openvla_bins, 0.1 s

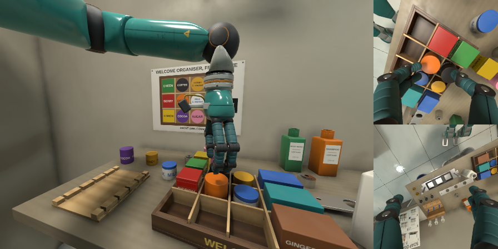R 470 -204 -36, 0 99 15, -76 -10 64, 126, tips 0 -75 146, 12 74 147, -12 74 147. L 64 76 279, 0 99 14, -11 -14 98, 56, tips 0 37 145, 12 -35 147, -12 -36 146. Base. Head 40 8. Camera 220, 0 -99 -14

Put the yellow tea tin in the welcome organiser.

128 128 128 128 128 128 255 128 128 128 128 128 128 128 128 128 128 126 138 128 164 133 113 128 128 128 128 128 128 128 128 128 128 128 128 128 128
